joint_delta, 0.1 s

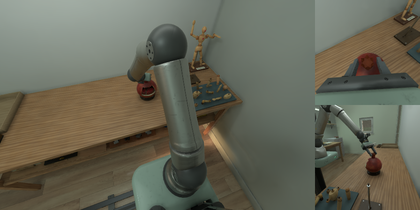R joints -1 31 10 109 88 -32 -62, 660 -13 184, 62 -38 -68, -52 -85 1, 54. Torso joints 482. Camera 3 126 736, 57 -20 -79, -33 -94 0

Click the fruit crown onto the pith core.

R499500499502496499505500
